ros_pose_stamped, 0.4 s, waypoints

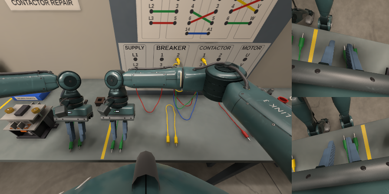R 324 97 88, -50 1 -87, 1 100 0, 26. L 319 250 88, -50 1 -87, 1 100 0, 26. Base. Head 0 44. Camera 111 1 494, 72 0 -69, 0 -100 0
right_pose: {position: {x: 0.3236, y: 0.0965, z: 0.0883}, orientation: {x: -0.007, y: -0.966, z: -0.002, w: 0.259}}
right_gripper: {position: 0.0264}
left_pose: {position: {x: 0.3190, y: 0.2501, z: 0.0881}, orientation: {x: -0.003, y: -0.966, z: -0.002, w: 0.258}}
left_gripper: {position: 0.0264}
base: {forward: 0.0000, left: 0.0000, turn_left: 0.000}
head: {pan: 0.000, tilt: 0.767}

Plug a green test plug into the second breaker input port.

right_pose: {position: {x: 0.3238, y: 0.0960, z: 0.0883}, orientation: {x: -0.007, y: -0.966, z: -0.002, w: 0.259}}
left_pose: {position: {x: 0.3192, y: 0.2495, z: 0.0882}, orientation: {x: -0.002, y: -0.966, z: -0.002, w: 0.258}}
base: {forward: 0.0006, left: 0.0057, turn_left: 0.000}
